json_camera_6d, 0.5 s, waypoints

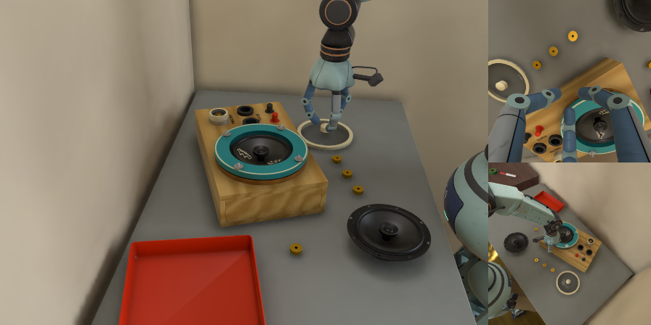R 184 -93 1034, 0 82 57, -80 34 -50, 29, tips 0 -22 146, 20 11 146, -20 11 147. Base. Camera 688, 1 -82 -58
{"arm": {"position": [0.184, -0.093, 1.034], "rotation": [0.603, 0.457, -0.654, -0.798, 0.342, -0.497], "gripper": 0.029, "thumb": [0.000, -0.022, 0.146], "index": [0.020, 0.011, 0.146], "middle": [-0.020, 0.011, 0.147]}, "base": [0.000, 0.000, 0.000]}

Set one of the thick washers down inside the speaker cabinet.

{"arm": {"position": [0.088, -0.115, 1.082], "rotation": [0.849, 0.306, -0.430, -0.528, 0.483, -0.698], "gripper": 0.029, "thumb": [0.000, -0.022, 0.146], "index": [0.019, 0.011, 0.146], "middle": [-0.020, 0.011, 0.146]}, "base": [0.000, 0.000, 0.000]}
